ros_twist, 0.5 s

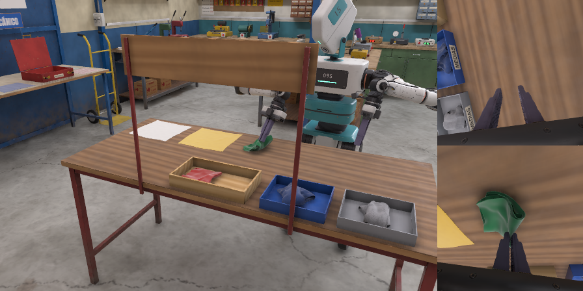R 490 -201 867, 51 -17 -84, 28 96 -2, 4. L 467 257 942, 32 -12 -94, -95 -2 -32, 37. Base. Camera 1982 501 1523, -77 -50 -39, -54 84 0

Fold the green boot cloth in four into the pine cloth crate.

right_twist: {linear: {x: 0.013, y: -0.038, z: 0.107}, angular: {x: 0.02, y: -0.04, z: 0.05}}
right_gripper: {position: 0.006}
left_twist: {linear: {x: 0.000, y: 0.000, z: 0.000}, angular: {x: 0.00, y: 0.00, z: 0.00}}
left_gripper: {position: 0.037}
cmd_vel: {linear: {x: 0.000, y: 0.000}, angular: {z: 0.000}}
